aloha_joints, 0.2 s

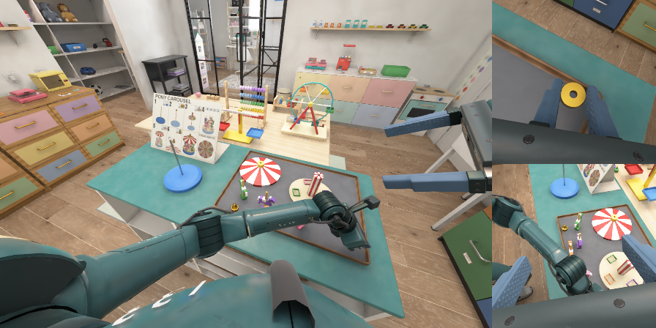R joints 68 81 -38 131 -61 61 -26, 364 -179 399, 35 73 -58, 94 -29 20, 110. L joints 46 -13 -70 69 -130 53 -16, 398 -283 70, 9 -71 -70, -99 -11 -1, 29. Torso joints 383. Base. Camera 112 16 559, 74 14 -66, 19 -98 0
[0.797, -0.220, -1.224, 1.212, -2.269, 0.917, -0.283, 0.26, 1.178, 1.415, -0.656, 2.289, -1.062, 1.071, -0.460, 1.00, 0.383, 0.000, 0.000, 0.000]

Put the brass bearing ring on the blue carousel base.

[0.813, -0.128, -1.167, 1.416, -2.315, 1.040, -0.160, 0.15, 1.181, 1.413, -0.655, 2.288, -1.062, 1.074, -0.457, 1.00, 0.382, 0.000, 0.000, 0.000]
